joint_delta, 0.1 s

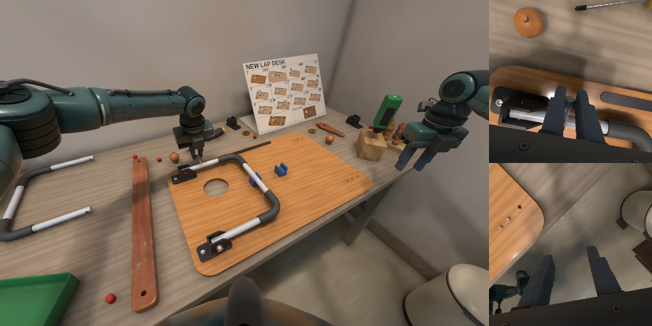R joints 85 62 -77 75 85 -98 14, 507 -449 117, 0 -1 -100, -2 -100 1, 40. L joints 99 19 -115 63 94 -70 -107, 629 161 62, 22 11 -97, 48 -88 1, 13. Torso joints 259. Base. Head 0 40. Camera 114 0 456, 77 0 -64, 0 -100 0

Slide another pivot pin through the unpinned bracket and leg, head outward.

L491496500488497505494497 B500500500
